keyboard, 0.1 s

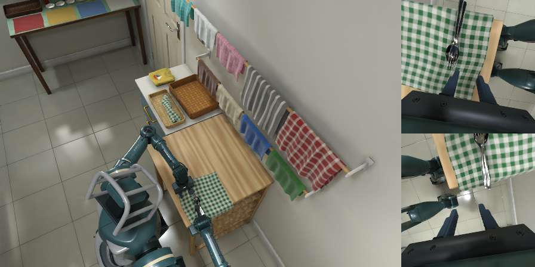R 41 1439 428, -4 99 15, 90 -3 44, 48. L -37 1451 626, 12 98 -13, -90 5 -43, 40. Base. Camera 1510, 3 81 59, 100 -3 0

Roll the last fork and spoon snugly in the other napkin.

R> a7 f2 w11 k1 L> a5 w3 i1 z4
